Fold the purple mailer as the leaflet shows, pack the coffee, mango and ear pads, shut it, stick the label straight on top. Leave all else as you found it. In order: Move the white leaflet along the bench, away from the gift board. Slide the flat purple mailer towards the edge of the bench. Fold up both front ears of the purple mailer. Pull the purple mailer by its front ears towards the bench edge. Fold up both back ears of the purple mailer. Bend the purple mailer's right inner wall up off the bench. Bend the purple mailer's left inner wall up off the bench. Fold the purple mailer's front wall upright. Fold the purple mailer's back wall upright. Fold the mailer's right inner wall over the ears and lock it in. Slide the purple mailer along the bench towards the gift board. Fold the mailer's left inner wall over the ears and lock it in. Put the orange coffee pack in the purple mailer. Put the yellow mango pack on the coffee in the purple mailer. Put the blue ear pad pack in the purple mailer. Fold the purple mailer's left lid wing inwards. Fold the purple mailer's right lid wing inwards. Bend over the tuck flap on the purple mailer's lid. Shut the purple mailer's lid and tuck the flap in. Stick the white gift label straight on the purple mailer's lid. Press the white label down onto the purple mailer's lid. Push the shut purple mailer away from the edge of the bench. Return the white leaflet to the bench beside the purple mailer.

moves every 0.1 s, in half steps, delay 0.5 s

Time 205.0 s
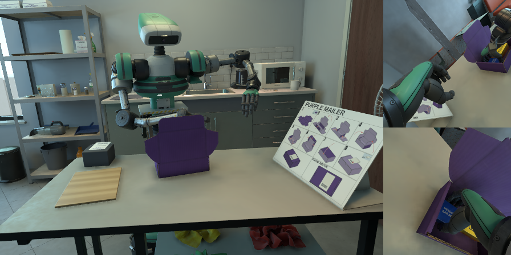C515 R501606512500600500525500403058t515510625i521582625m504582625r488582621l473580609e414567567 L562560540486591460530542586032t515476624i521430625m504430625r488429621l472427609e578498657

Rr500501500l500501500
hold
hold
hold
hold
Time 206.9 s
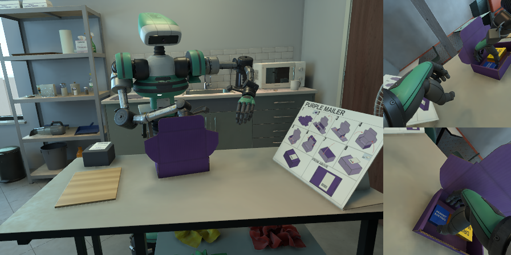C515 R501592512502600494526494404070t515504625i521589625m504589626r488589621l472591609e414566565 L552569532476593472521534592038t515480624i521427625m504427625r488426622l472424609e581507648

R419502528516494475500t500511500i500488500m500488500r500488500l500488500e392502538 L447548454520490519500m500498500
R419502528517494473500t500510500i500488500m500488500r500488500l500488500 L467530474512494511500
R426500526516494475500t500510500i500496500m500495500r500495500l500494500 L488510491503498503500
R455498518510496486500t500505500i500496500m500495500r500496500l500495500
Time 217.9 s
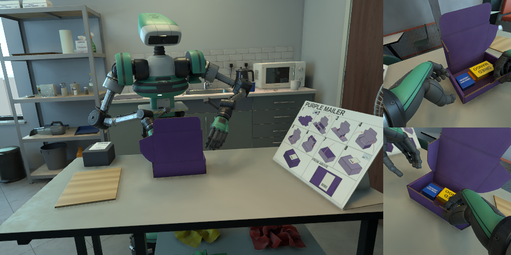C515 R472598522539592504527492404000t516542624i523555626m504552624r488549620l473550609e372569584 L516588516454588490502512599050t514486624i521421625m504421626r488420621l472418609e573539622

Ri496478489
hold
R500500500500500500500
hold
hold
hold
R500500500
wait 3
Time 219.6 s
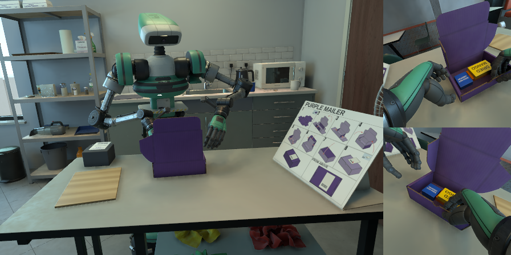C515 R472598522539592504527492404000t516541624i522555626m504552624r488549620l473550609e372569584 L512586519459591492499509600047t515484624i521422625m504423626r488422622l472421609e573539622

R500494500t499496500i500502500m500503501r500506500l500506500 L481554502t500497500i500504500m500505500r500505500l500505500
R494470501502498500500t499493500i499505500m500506501r500510501l498510500 L497540497t500496500i500504500m500505500r500505500l500505500
R484448496t499497500i499501499m500503500r500505501l500507500 L499522498m500505500r500505500l501505500
R453454483501494496500t499493500i499507500m500508500r500509501l500509500 Lt500496500i500504500m500505500r500505500l501505500
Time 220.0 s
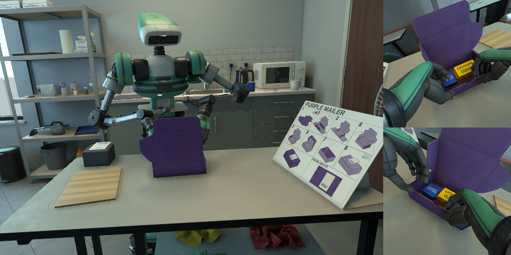C515 R472598522539592504527492404002t517539624i523557626m504554624r488551621l473552609e372569584 L495589524463593492495506600033t515477624i521429625m504429625r488429622l472428609e568546618

R421470471502490490500t500498500i499502500m500502500r500502500l500503500 L500502500t500496500i500504500m500505500r500505500l500505500
R406478465503488488500t500493500i499506500m500506500r500507500l500507500 Lt500496500i500504500m500505500r500505500l500504500
R407484459502490490500t500497500i500502500m500502500r500502500l500503500 Lt500496500i500504500m500505500r500505500l500504500
R419494444501494494500t500492500i500507500m500508500r500507500l500508500 Lt500496500i500504500m500505500r500505500l500504500
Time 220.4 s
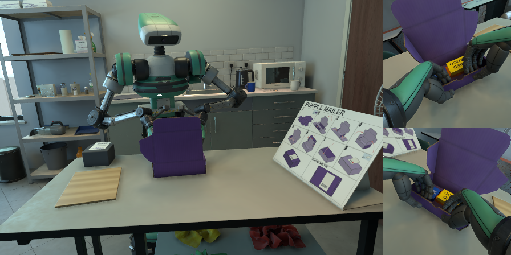C515 R471594522539592505528493404014t516532624i522562626m504561625r488561621l472562609e371569583 L491598524463593492495506600022t515473624i521435625m504437625r488437622l472435609e563552617

R433506428t500497500i500502500m500503500r500502500l500502500 Lt500496500i500504500m500505500r500505500l500504500
R443512419t500493500i500507500m500507500r500507500l500506500 Lt500496500i500505500m500504499l500504500
R456512418t500492500i500508500m500508500r500509500l500508500 L500502500t500496500i500505500m500500499l500503500
R488506413 L500508500t500496500i500505500
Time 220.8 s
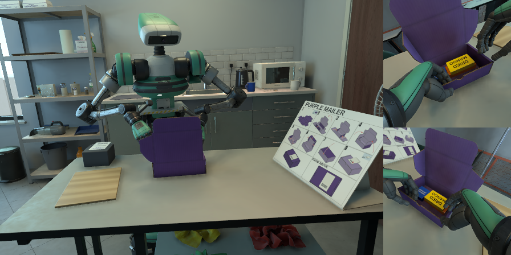C515 R455587515544590508534492406025t515527624i521567625m504567625r488568622l473570609e357560583 L491599524463593492496506600012t515469624i521440625m504443625r487443622l472441609e563552617

R518502416i500504500r500504500 L500514502t500498500m500501500r500501500l500501500
R521500445 L500512500t501487496i499506497m500504499r500504500l500503500
R510500482 L502508500t503475489i499513494m500508497l499503500
L501506502t505465480i498518490m501509495r501506497l498502500
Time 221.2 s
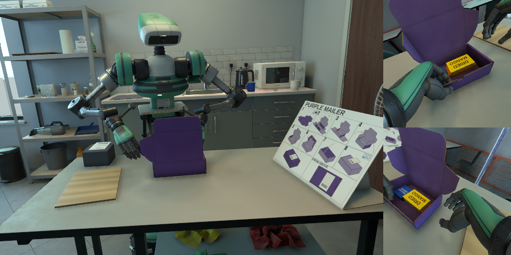C515 R441589500545589510536492407039t515520624i521574625m504574625r488574622l473576609e350551579 L491599524463593492496506600003t515464624i521445625m504448626r487448622l472446609e563552617

Lt504466481r501507497l497501500
Lt504466481i497519490m501510495l497502500
Lt504466482l496501500
R504500501498500500500 Li497519491r502507497
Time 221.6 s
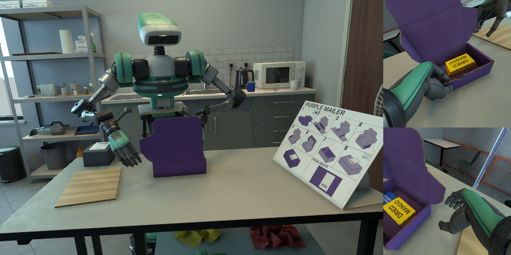C515 R442589486545589510536493407049t515515624i521579625m504579625r488580622l473582609e358553570 L491600523463593492496507600000t516462624i521448625m504449625r487450622l474448609e562553617

R523500508
R539500516499498498500
R529500534498498500500
R507502549498500500500
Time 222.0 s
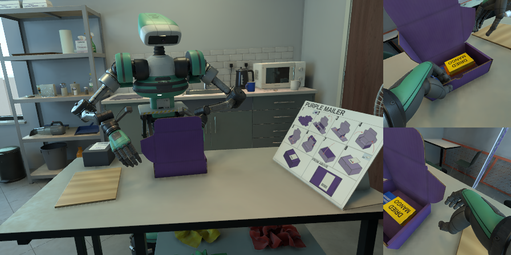C515 R442589486545589510536492407049t515515624i521579625m504579625r488580622l473582609e359553570 L491600523464593492496507600000t516460624i522448625m505449625r487451622l474450609e562553617

R500504553496502499500
R507504549495502497500
R517502541495502497500i500496500 Lr502507496l495500501
R525500535496502499500
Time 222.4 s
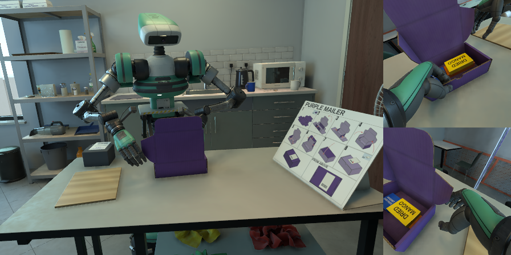C515 R448589488546588509536491407049t515515624i521579625m504579625r488580622l473582609e360555570 L491600523464593492497507600000t516460624i521448625m505449625r487452622l474450609e562553617

R528496527496504499500i501495499
R532492522497508497500i501494499
R542486514497512497500i502495500
R550480506494518499500
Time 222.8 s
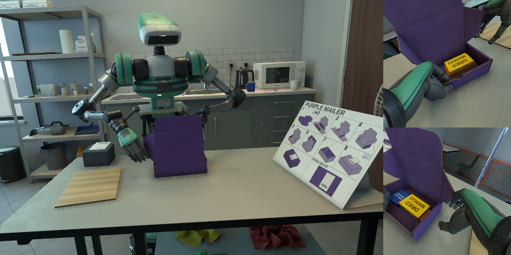C515 R448590498547588505534487407051t515515624i520583626m504579625r488580622l473582609e356555577 L491600524464593492497507600000t516461624i521449625m505450625r487452622l474450609e562553617

R553482494490524498500
R551486485488530497500 Lm499509496r501506497l498500500
R546492478486532497500i501502500
R540496470486532497500 Lt503467482i498521490m500508496r501504498l500501499
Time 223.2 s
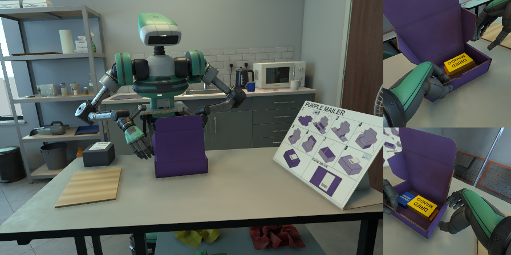C515 R454589503548588500529484406049t515515624i520578625m504579625r488580622l473582609e358559581 L491600523464593492496507600000t516460624i521448625m505450625r487452622l472450610e562553617

R533502465488530499500i501504500 Lm501507496l502501499
R527506463490526500500i500505500
R517508471494516501500i500507501
Ri500509501 Lt500468482i497523488r500501499
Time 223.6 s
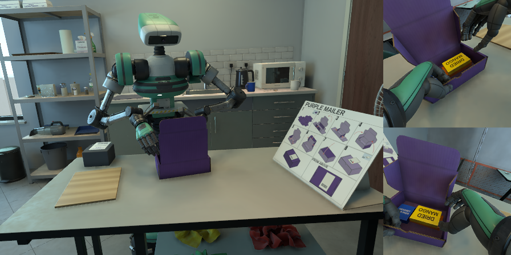C515 R464586501548586485510477403048t515515624i521575625m504579625r488580622l473582609e371569584 L491600523463593492496507600000t517460624i521447625m504450625r488454621l471450610e562553617

R491500504502492500500i500509501e475492492
R476496521508480500500i500507500e441482488 Lm501504498
R468494531512470501500i500505500
R463494534512466503500
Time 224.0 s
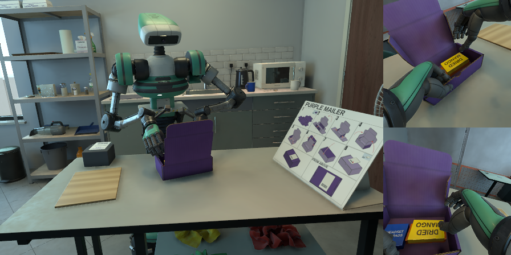C515 R470586494545584469490470405047t515515624i522574624m504579625r488580622l473582609e387575587 L491600523463592492495507600000t518459623i522446626m504451624r488456620l472451609e562553617

R461496536512466503500 Lt499468483i498524488
R457500535514468503500i500497500
R441504531514474503500i500496500
R432508525514482503500i500496500
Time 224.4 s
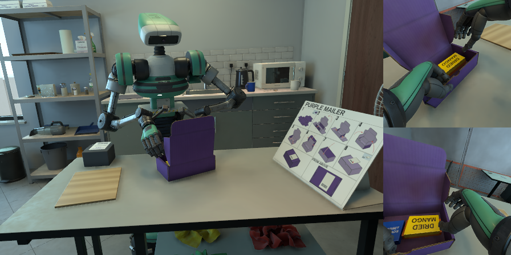C515 R468586497547585475498473404051t515515624i521582625m504579625r488580622l473582609e383574585 L491600523463592492495507600000t518459623i521445626m504452624r488456619l472451609e562553618

R453506516510490502500 Lt498468483
hold
hold
hold
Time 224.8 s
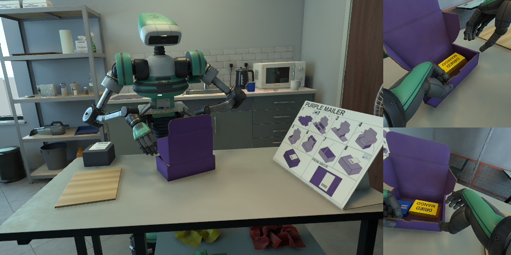C515 R459586505548587494522482404051t515515624i521582625m504579625r488580622l473582609e365565583 L491600523463592492495507600000t518460624i522445626m504452624r488456619l472451609e562553618

Lt497468483
hold
R499500498500498500500 Lt498476489i498518492m500503499
R496500483500486500500 Lt499491497i499506498m500501500
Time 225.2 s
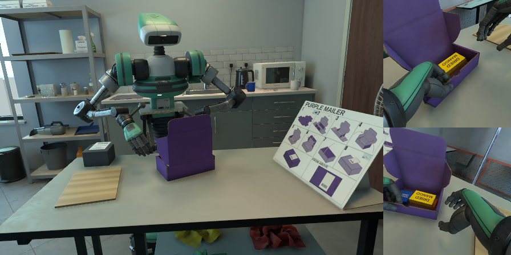C515 R451587508547588502528487405050t515515624i521579625m504579625r488580622l473582609e355558584 L491600523463592492495507600000t518460624i522446626m504452624r488456619l472451609e562553618

R492500465502472500500 Lt500501500i500499500m500499500l500499500
R488498456502466500500 Li500499500r500498500l500498500
R488498454500466500500 Lt500501500i500498500m500498500r500497500l500497500
R488498456500466500500 Lt499502500i500498500m500497500r500497500l500497500
R492498457500468498500 Lt499506500i500495499m500492500r499492501l499495500
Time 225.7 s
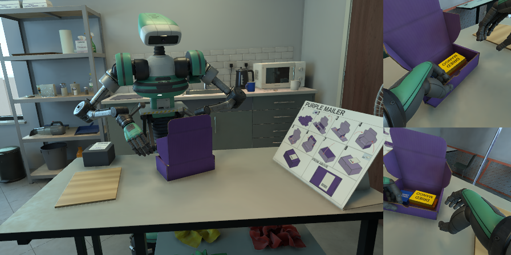C515 R451587507547588503530487406050t515515624i521579625m504579625r488580622l473582609e355558583 L491600523463592492495507600000t518460624i522445626m504452624r488456619l472451609e562553618

R504496458500478498500 Lt497509500i500492499m500489500r500490500l499489500
R518498459498488500500 L500492500t497502500i499499499m500495500r500490502l499494500
R526498459 L502462500500496500500t498503500i499497500m500494501r500489502l500492500
R527498463500498500500 L504434501501492502500t499502500m500495501r500491501l500493500e513482491
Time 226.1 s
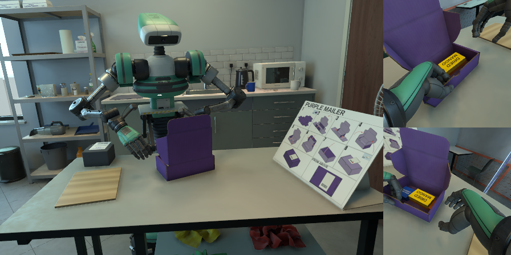C515 R448588498544589515553488416050t515515624i521579625m504579625r488580622l473582609e354552573 L491601524463593492495506600001t519462624i522443626m504450625r488454619l473449609e562553618

R518500478 L503444503503482503500t499504500i500496500m500494500r500493500l500493500e508488494
L507468504505470503500i500498500m500497500l501496500
L507480504507464506500t500504500i500497500m500497500r500496500l501496500
L509482504507464506500m500497500
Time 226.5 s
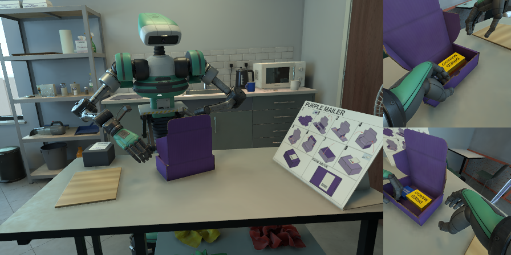C515 R450587490542588521564488424050t515515624i521579625m504579625r488580622l473582609e362552565 L491600524463593492495506600014t516468624i521438625m504440624r488443621l472440609e562553617

L509480504507466506500t500504500i500497500m500496500r500496500l500496500
L511484505507468506500i500497500
L523488508505474505500m500498500l500498500
L540490512503482503500t500501500
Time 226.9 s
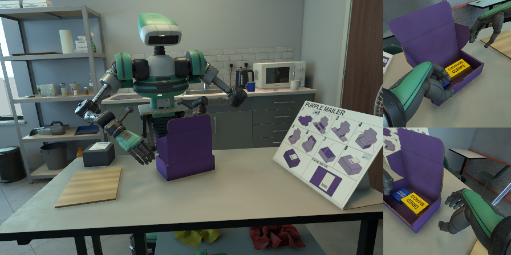C515 R453587485542588522565488425050t515515624i521579625m504579625r488580622l473582609e367552561 L492589524462592489478503598022t515472624i521434625m504435625r488434621l472432609e563551617

L560494514504490501500
L569500514e541462536
L553514502
R500498500 L531524491
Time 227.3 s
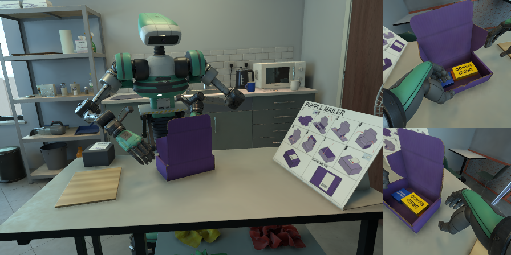C515 R453587486542588522565488425050t515515624i521579625m504579625r488580622l473582609e367553561 L495586525461591483455497589030t515476624i521431625m504430625r488430621l473428609e561555617

L514518493
L505506497
hold
hold
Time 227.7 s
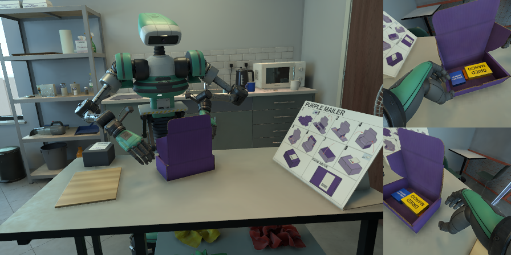C515 R453587486542588522565488425050t515515624i521579625m504579625r488580622l473582609e367553561 L507585527462591482449495586031t515476624i521430625m504430625r488430621l473428609e566550623

hold
L502512492
L506526485498500500500
L505530489
L501526494
